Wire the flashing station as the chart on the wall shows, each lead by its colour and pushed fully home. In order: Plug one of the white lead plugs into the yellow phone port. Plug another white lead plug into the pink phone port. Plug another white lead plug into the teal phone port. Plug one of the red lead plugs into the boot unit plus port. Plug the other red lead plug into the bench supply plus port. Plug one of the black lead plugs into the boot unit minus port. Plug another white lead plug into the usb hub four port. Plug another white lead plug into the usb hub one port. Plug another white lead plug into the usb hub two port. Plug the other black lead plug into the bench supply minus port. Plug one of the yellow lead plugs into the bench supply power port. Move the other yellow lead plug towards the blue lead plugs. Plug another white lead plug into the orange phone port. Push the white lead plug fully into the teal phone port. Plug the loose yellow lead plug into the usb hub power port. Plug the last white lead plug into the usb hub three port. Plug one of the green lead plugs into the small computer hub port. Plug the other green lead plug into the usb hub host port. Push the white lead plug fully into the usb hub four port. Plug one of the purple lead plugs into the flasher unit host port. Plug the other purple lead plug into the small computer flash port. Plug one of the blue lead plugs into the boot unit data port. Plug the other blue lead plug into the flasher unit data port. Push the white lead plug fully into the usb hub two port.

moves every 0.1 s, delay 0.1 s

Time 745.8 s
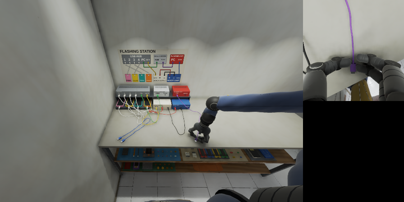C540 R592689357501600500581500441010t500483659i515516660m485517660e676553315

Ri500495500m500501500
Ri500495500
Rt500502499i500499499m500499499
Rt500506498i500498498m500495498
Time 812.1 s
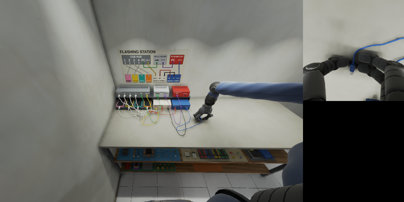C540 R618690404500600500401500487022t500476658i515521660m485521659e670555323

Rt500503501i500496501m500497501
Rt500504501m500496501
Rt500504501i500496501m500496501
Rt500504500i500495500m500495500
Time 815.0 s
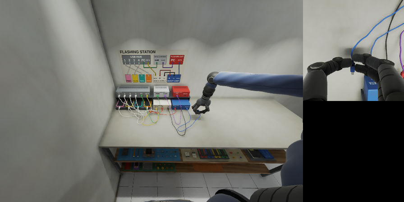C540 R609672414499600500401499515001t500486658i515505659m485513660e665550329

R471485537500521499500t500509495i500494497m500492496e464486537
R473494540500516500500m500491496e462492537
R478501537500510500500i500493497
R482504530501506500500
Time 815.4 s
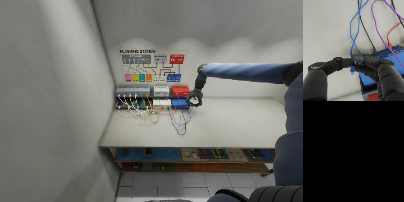C540 R597666431500600499411500545000t500486658i515504659m485513660e651544344

R487505521501504500500t500509495
R491502513
R496500506
hold
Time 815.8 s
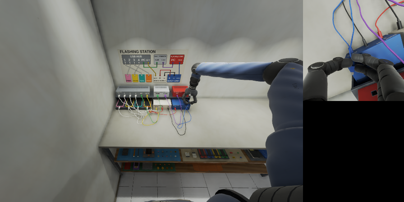C540 R591668441500600499414500551000t500486658i515504659m485513660e641546352

hold
R499498498
hold
R499500499
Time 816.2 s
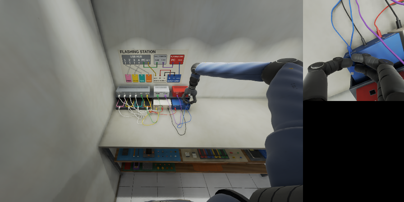C540 R591668442500600500414500551000t500486658i515504659m485513660e641546352

R498501499
R498502498500501500500
R498502498
R499502498
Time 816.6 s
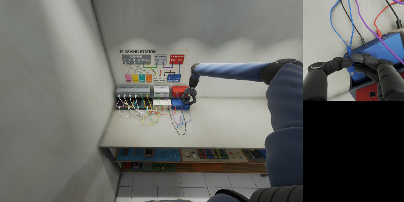C540 R591670442500600500414500551000t500486658i515503659m485513660e641547352

R499501498
R499500499t500506496i500499498m500495497
R499499499t500498499i500509500m500502499
Rt500493500i500515501m500506500
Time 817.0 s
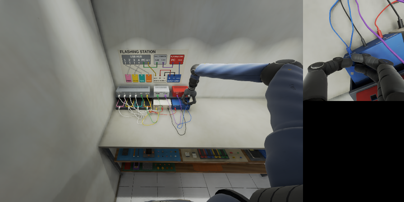C540 R591671441500600500414500552000t500486658i515504659m485513660e641547353

Rt500492501i500515501m500506500
Rm500505501
Rt500498500i500504500
Ri500501501m500501500
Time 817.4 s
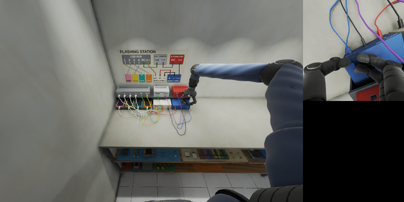C540 R591671441500600500414500552017t500479659i515519660m485519660e641547353

hold
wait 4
R499498498
hold
hold
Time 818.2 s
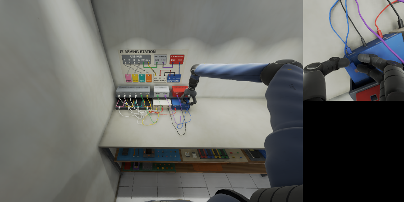C540 R591671441500600500414500551019t500478658i515520660m485520660e641547353

hold
R498499500t500495500i500505500m500505500
R497499500
R496500501
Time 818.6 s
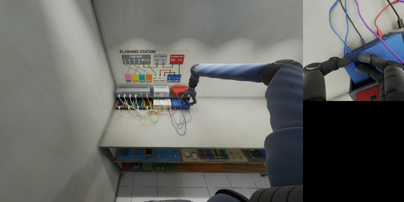C540 R590671442500600500414500552023t500476658i515522660m485522660e641548353

R495500501m500502500
R496499500
hold
hold
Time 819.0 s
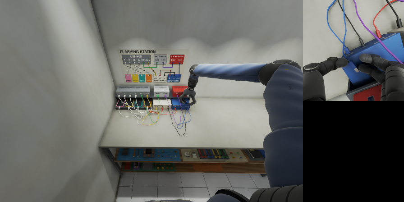C540 R589672442500600500414500552029t500473658i515525661m485525660e640548354

R499498498500496500500
R500498498500491500500
R501499498501487500500
R501499498501484500500e498496501
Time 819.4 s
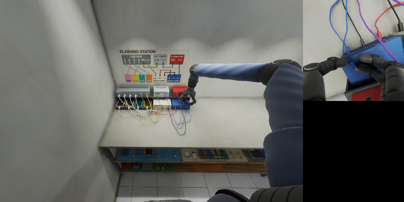C540 R589671442500600500410500543029t500473658i515525661m485525660e640548354

R502498497500482499500
R502497498500481499500
R501498497500481500500
R501499497500481500500
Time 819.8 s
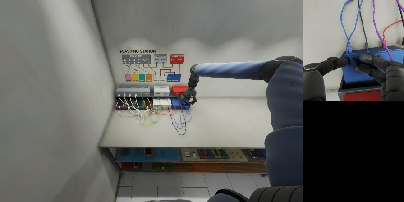C540 R590671441500600500401500517029t500473658i515525661m485525660e640544353

R502498497500481500500
R502498497500481500500
R501498497500481500500
R501498497500482500500e496496503
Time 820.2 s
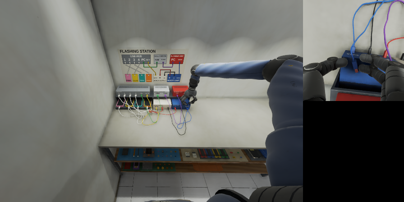C540 R591671441500600500401500487029t500473658i515525661m485525660e640543353

R501498498500485500500
R500498498501490500500
R500499498501495500500
R500498499
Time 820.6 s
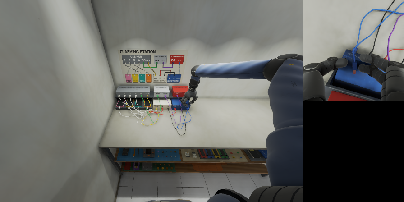C540 R592672440500600500405500468029t500473658i515525661m485525660e640542353

hold
hold
R499499498500497500500
R498499497500494499500t500504500i500497499m500497500
